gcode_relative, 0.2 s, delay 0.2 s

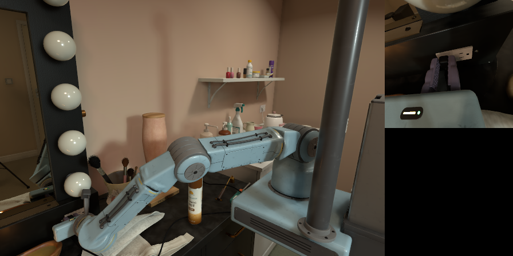R 577 558 86, 98 0 -20, -1 -100 -3, 19. Base. Camera -148 768 555, 65 -72 -24, -74 -67 1

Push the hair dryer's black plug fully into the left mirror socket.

G91 G1 X0.0 Y0.0 Z0.0 A0.0 B0.0 C0.0 S40.3
